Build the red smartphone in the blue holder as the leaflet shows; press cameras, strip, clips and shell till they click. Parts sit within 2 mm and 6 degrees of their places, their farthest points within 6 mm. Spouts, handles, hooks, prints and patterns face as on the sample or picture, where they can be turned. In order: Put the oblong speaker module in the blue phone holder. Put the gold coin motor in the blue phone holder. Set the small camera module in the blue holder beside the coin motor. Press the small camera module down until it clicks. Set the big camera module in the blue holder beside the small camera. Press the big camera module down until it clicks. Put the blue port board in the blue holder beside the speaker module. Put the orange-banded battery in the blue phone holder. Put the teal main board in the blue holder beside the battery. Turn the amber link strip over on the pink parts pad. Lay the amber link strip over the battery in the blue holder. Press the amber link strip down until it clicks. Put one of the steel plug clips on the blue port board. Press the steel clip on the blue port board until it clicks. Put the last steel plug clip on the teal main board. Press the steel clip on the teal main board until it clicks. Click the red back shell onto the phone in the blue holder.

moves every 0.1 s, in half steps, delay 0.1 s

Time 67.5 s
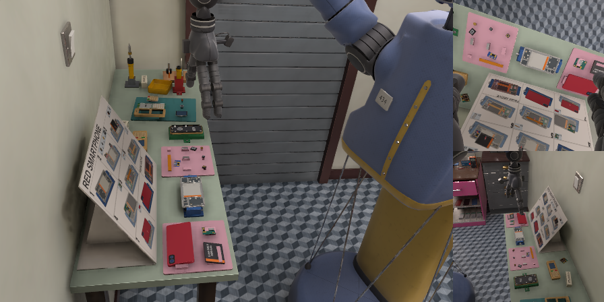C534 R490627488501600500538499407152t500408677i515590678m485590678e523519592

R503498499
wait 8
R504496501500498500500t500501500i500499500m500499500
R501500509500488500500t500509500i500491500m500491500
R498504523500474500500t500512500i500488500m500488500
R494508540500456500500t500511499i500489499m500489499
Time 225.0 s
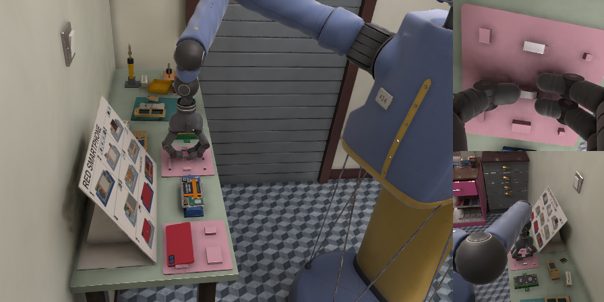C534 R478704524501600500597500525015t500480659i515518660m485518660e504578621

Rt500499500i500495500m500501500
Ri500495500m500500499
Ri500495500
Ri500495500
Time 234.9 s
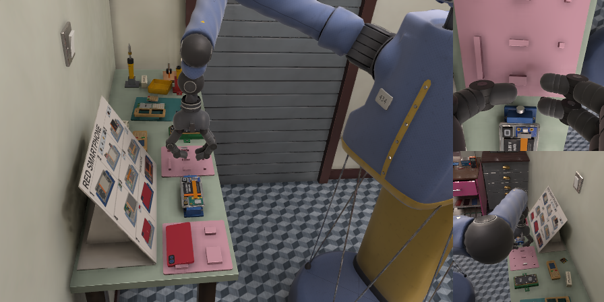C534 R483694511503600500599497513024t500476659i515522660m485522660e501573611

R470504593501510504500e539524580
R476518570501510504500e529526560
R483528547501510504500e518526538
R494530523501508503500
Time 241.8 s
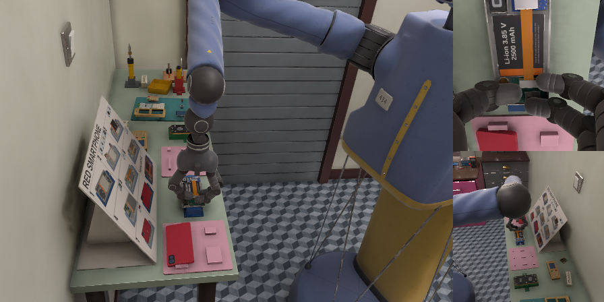C534 R490699465500600500600500505008t500481659i515517661m485506659e489574566

hold
Rt500502500i500496498
Rt500501500i500498499
Rt500499500i500501500
Rt500498499i500502500m500502500
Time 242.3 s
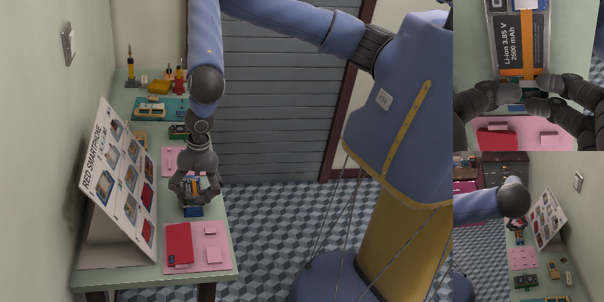C534 R490699465500600500600500505009t500481659i515517661m485506659e489573566

Rt500496499i500504500m500504500
Rt500495500i500505500m500514501
Rt500498500i500502499
hold
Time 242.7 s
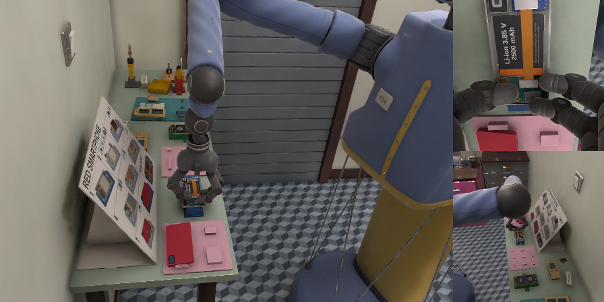C534 R490699465500600500600500505019t500477659i515521661m485514660e489573566

Rt500501500
hold
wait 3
R503492499500502500500
R504488499
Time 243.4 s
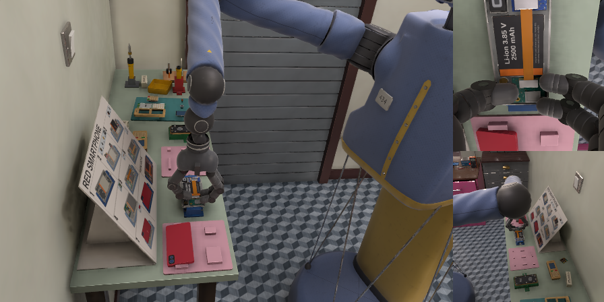C534 R490699465500600500600500505021t500477659i515521660m485520660e489573566

R509488503501500498500
R513492505501500496500
R514494503500500494500
R514496503500500494500
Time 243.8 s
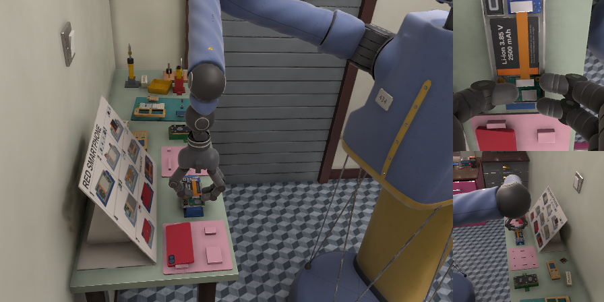C534 R491697466501600500600499504021t500477659i515521660m485520660e489573567

R513498505499500496500
R515500505499500496500
R514500503501500496500
R512502502501500496500
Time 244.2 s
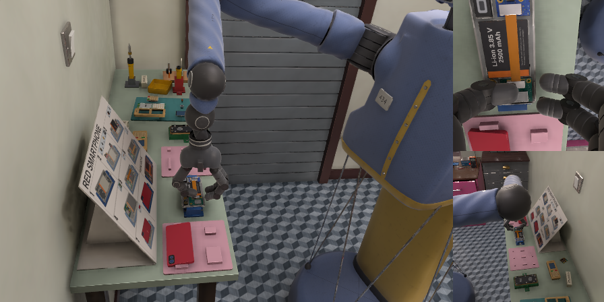C534 R494697467505600499600495504021t500477659i515521660m485520660e489574569

R508502501
hold
hold
hold
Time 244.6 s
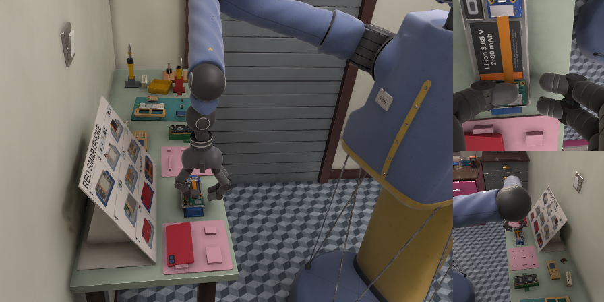C534 R495698467507600500600493504021t500477659i515521660m485520660e489575569

R503500499
R503504499
R503506499
R503508499
R503510499
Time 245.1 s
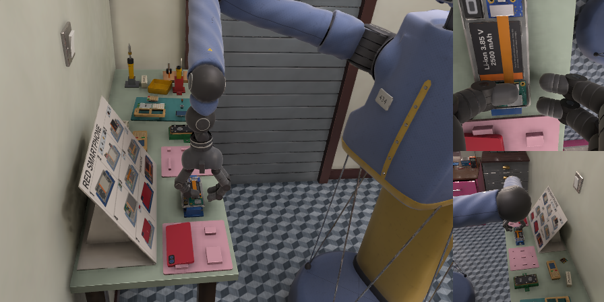C534 R495698467507600500600493504020t500478658i515521660m485520660e488575568

R503512499
R504514499t500499502
R504516499
R506516500t500498505
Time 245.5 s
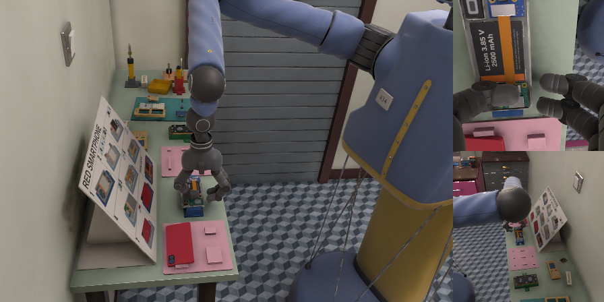C534 R495699467506600500600494504019t500479656i515521660m485520660e488576568

hold
Rt500497507
Rt500496507
R503498499500500500500
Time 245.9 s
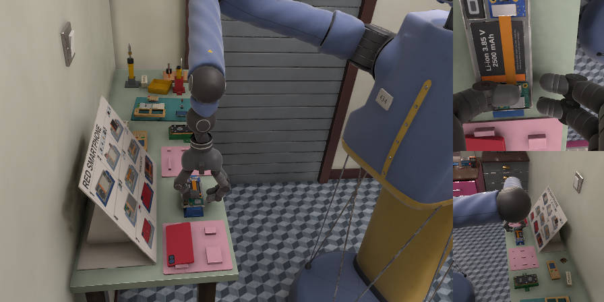C534 R495699467505600500600495504019t500480656i515521660m485520660e488576568

Rt500495508
Rt500494506
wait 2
Rt500493504
Rt500491504i500502500m500502500
R503496499t500481504i500510500m500511500
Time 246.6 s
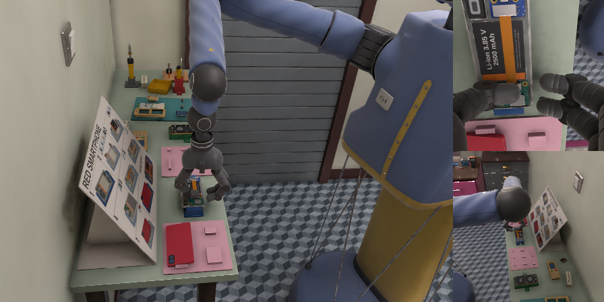C534 R495698467504600499600496504019t500479659i515521660m485520660e488575569

R501484498t500472506i500518507m500519507
R499466491t500466512i500521515m500521515
R497452480501498498500t500471511m500515513e509462482
R488456451501496496500t500495507i500507507e512440449
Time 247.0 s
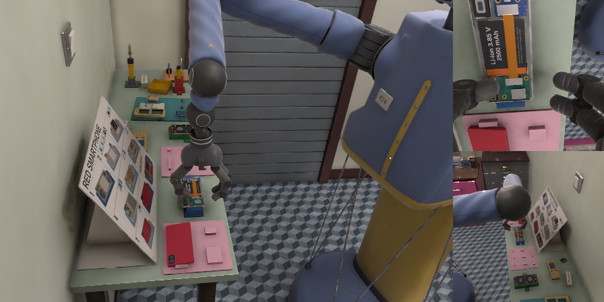C534 R494694466505600499600495504070t500448669i515541671m485541671e489573569

R478468422501494496500t500506504e507460415
R471484400502494494500t500512501e500490400
R465494391502494494500t500508499e499508391
R466500394499494496500t500506498e503512393
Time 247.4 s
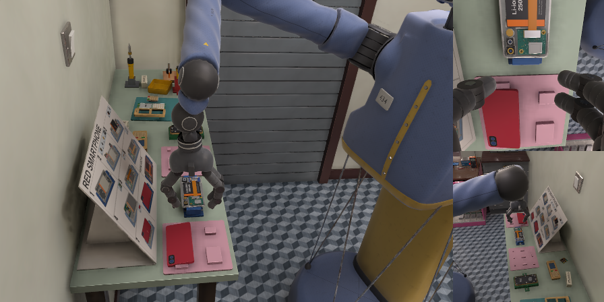C534 R489689449509600501599490508072t500450675i515545675m485545675e491565552

R471502400499494497500t500503499
R477510417499494497500
R484522439499494497500
R491528467499496497500
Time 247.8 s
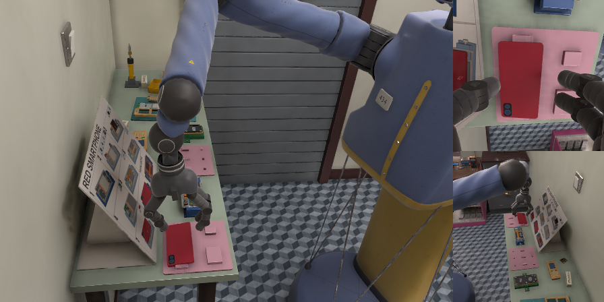C534 R482691429513599502598486512068t500454673i515545675m485545675e492567531

R496526488
R501516498500498500500
hold
hold
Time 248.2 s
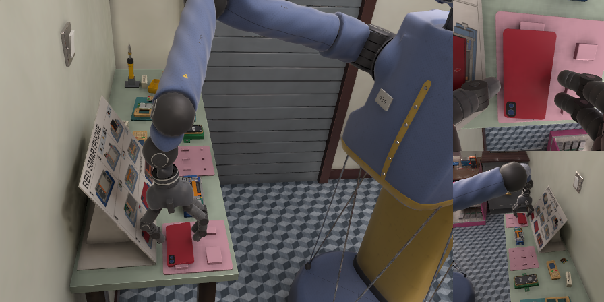C534 R481696426515599502598485514068t500454673i515545675m485545675e492572525

hold
Rt500510503i500492503m500492503
hold
Ri500491503m500491503
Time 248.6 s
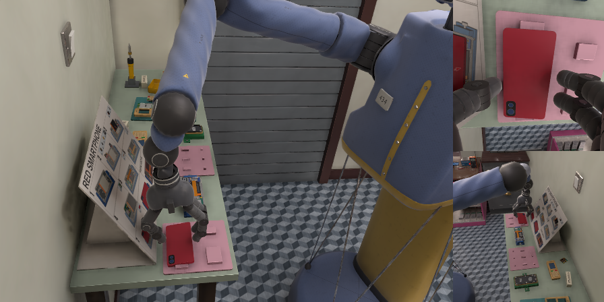C534 R481696426515599502598485515061t500458675i515542676m485542676e492572525

hold
Rm500497500
hold
hold
hold
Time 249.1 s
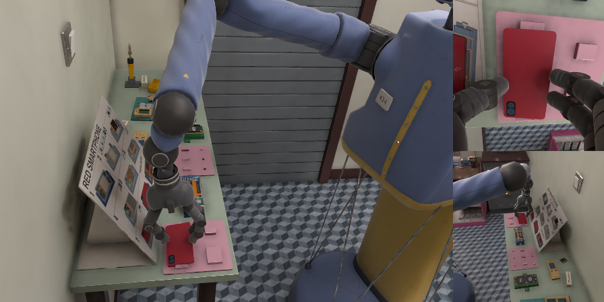C534 R481696426515599502598485515048t500464676i515535678m485535678e492572525

hold
R503502499
R503508499
R504510499503500499500
R505508498
hold
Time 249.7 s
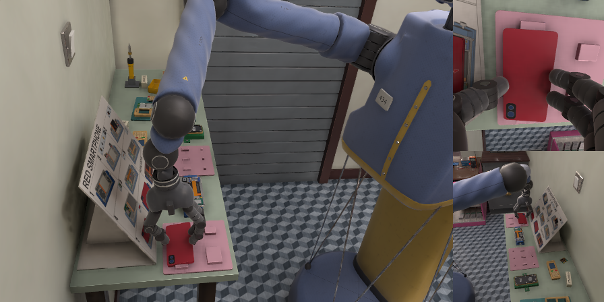C534 R481697426515599503598485514048t500464676i515535678m485534678e492573524

hold
hold
Rt500506500i500494500m500495500
hold
Rt500507500i500494500m500495500
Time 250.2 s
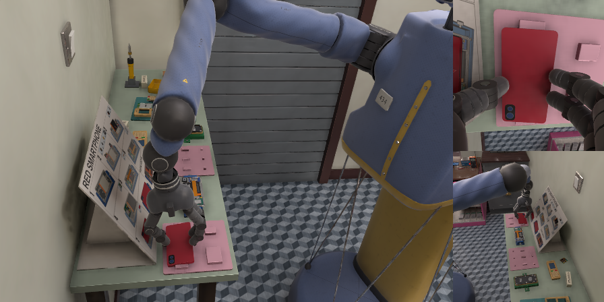C534 R482698426515599503598485514046t500465676i515534678m485534678e492573524

Ri500496500m500495500
Rt500503500i500494499
Rt500503501i500493499m500496500
Rt500503501i500493499m500495500
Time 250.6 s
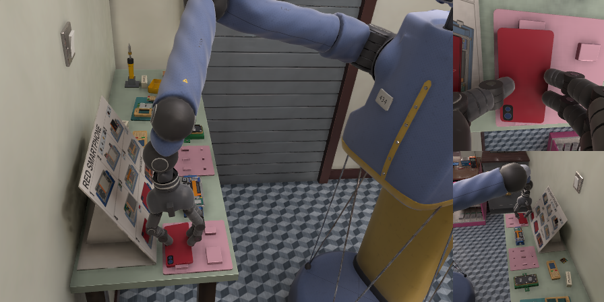C534 R482698426515599503598484514034t500472676i515528678m485528678e492573523

Ri500494498m500495500
hold
Rt500499499i500497498
Rt500497499i500502501m500497499
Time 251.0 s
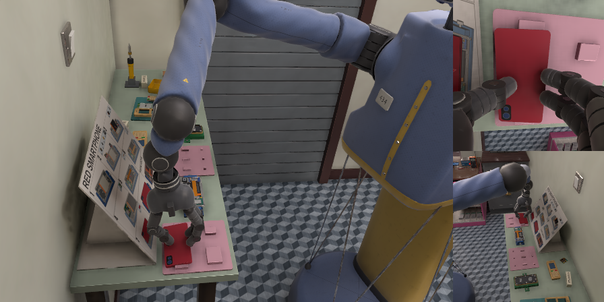C534 R482698426515599503598485514028t500474677i515523677m485526679e492573524

hold
Ri500504501m500502499
R503494499t500499501m500504499
R500492500t500499501
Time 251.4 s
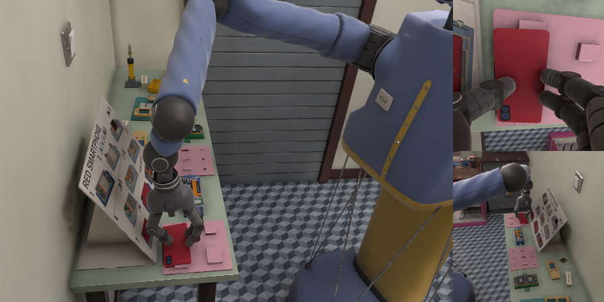C534 R482698426515599503598485514030t500472676i515524678m485525678e492573523

R496492499m500501500
R494494498501498498500t500501500
R497494497m500499501
hold
